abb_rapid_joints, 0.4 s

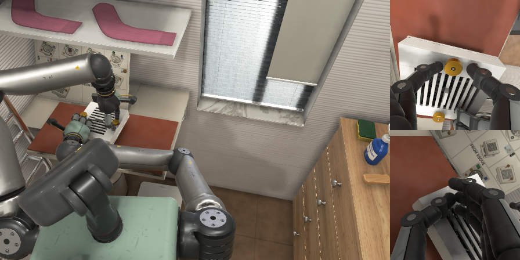R joints 64 -11 -75 106 5 -103 108, 503 238 126, 87 25 -43, 49 -59 64, 0, tips 0 -7 144, 23 1 146, 0 7 148, -23 5 147. L joints 137 19 -120 98 -72 42 158, 517 109 123, 0 0 -100, -100 9 0, 32, tips 0 25 145, 23 -103 129, 0 -24 147, -23 -102 129. Torso joints 565. Base. Camera -184 -181 944, 63 -1 -77, 2 -100 2
T_ROB_R: MoveAbsJ [63.8,-11.0,-74.8,106.3,4.9,-103.2,107.6], vmax, fine, tool0;
T_ROB_R: g_MoveTo 0.0;
T_ROB_R: Set_thumb [0.0,-7.5,143.8];
T_ROB_R: Set_index [23.0,0.7,145.7];
T_ROB_R: Set_middle [0.0,6.6,147.8];
T_ROB_R: Set_ring [-23.0,5.1,147.3];
T_ROB_L: MoveAbsJ [137.4,19.4,-120.2,98.2,-72.4,41.7,158.1], vmax, fine, tool0;
T_ROB_L: g_MoveTo 31.7;
T_ROB_L: Set_thumb [0.0,25.4,145.0];
T_ROB_L: Set_index [23.0,-102.7,129.1];
T_ROB_L: Set_middle [0.0,-24.0,146.7];
T_ROB_L: Set_ring [-23.0,-102.4,129.1];
Set_torso [565.4];
Set_base [0.0,0.0,0.0];

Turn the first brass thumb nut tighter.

T_ROB_R: MoveAbsJ [63.6,-10.7,-75.0,106.1,5.0,-102.9,107.9], vmax, fine, tool0;
T_ROB_R: Set_thumb [0.0,-7.5,143.9];
T_ROB_R: Set_index [23.0,0.6,145.7];
T_ROB_R: Set_middle [0.0,3.0,146.5];
T_ROB_R: Set_ring [-23.0,0.4,145.9];
T_ROB_L: MoveAbsJ [137.3,19.1,-120.4,97.5,-72.4,41.9,157.2], vmax, fine, tool0;
T_ROB_L: g_MoveTo 18.7;
T_ROB_L: Set_thumb [0.0,18.3,145.0];
T_ROB_L: Set_index [23.0,-102.8,129.4];
T_ROB_L: Set_middle [0.0,-16.5,146.8];
T_ROB_L: Set_ring [-23.0,-102.2,129.4];
Set_base [0.1,0.0,0.0];
